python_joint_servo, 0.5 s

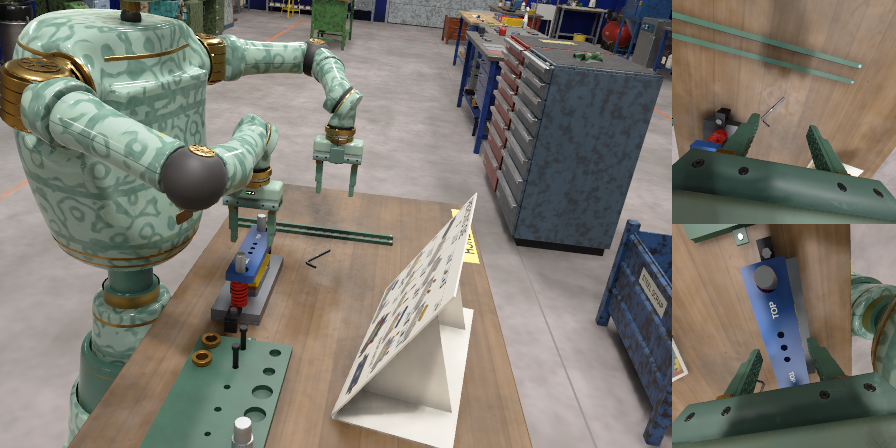R joints 82 11 -96 116 110 -107 36, 300 9 128, 1 -1 -100, -97 -24 -1, 63. L joints 94 62 -100 122 114 -97 14, 382 269 164, 1 -1 -100, 97 25 0, 66. Torso joints 420. Base. Camera 786 -957 663, -28 87 -42, 94 34 9
right.servo_j([1.435, 0.197, -1.676, 2.025, 1.916, -1.864, 0.620])
right.gripper.move(0.063)
left.servo_j([1.642, 1.086, -1.748, 2.132, 1.996, -1.691, 0.245])
left.gripper.move(0.066)
torso.move(0.420)
base.move(0.000, 0.000, 0.000)

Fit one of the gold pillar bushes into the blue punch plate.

right.servo_j([1.480, 0.440, -1.591, 2.192, 2.037, -1.941, 0.311])
right.gripper.move(0.059)
